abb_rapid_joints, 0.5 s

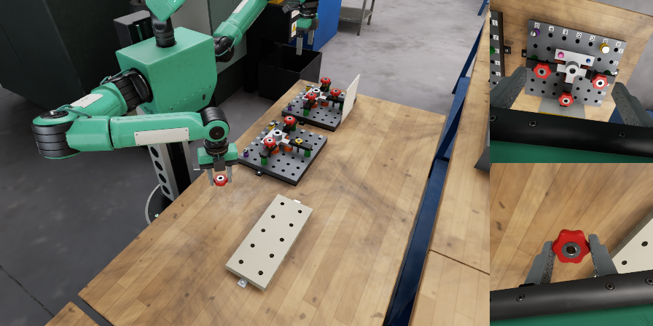R joints 116 48 -111 108 -74 84 -86, 550 -241 139, -1 -1 -100, 62 79 -1, 44. L joints 12 114 10 117 122 -98 39, 387 453 285, 0 0 -100, -18 98 0, 110. Torso joints 567. Base. Camera 1070 -683 824, -50 54 -67, 75 66 -4
T_ROB_R: MoveAbsJ [116.2,48.0,-111.4,108.1,-73.9,83.9,-85.9], vmax, fine, tool0;
T_ROB_R: g_MoveTo 43.7;
T_ROB_L: MoveAbsJ [11.9,114.3,9.7,117.0,121.8,-97.5,39.0], vmax, fine, tool0;
T_ROB_L: g_MoveTo 110.0;
Set_torso [567.1];
Set_base [0.0,0.0,0.0];

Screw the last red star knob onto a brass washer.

T_ROB_R: MoveAbsJ [111.9,31.5,-106.1,101.7,-72.7,82.6,-104.3], vmax, fine, tool0;
T_ROB_R: g_MoveTo 33.9;
T_ROB_L: MoveAbsJ [12.1,114.3,9.7,116.9,121.9,-97.6,39.0], vmax, fine, tool0;
Set_base [0.1,-0.2,0.0];
